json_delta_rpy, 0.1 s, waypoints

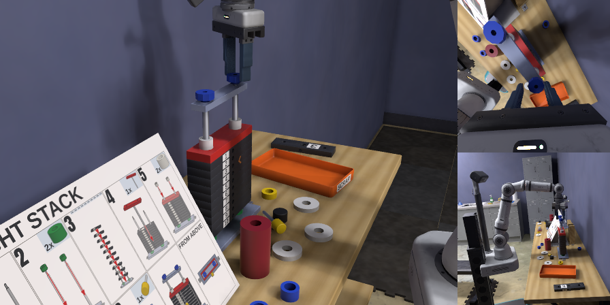R 528 -142 1144, 0 -1 -100, 70 -72 1, 43. Camera 347 801 1378, 19 -90 -39, -98 -21 0

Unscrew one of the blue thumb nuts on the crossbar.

{"arm": {"position": {"x": -1.2, "y": 0.4, "z": -0.1}, "rotation": {"roll": 0.3, "pitch": -0.1, "yaw": -46.5}, "grip": 0.38}}
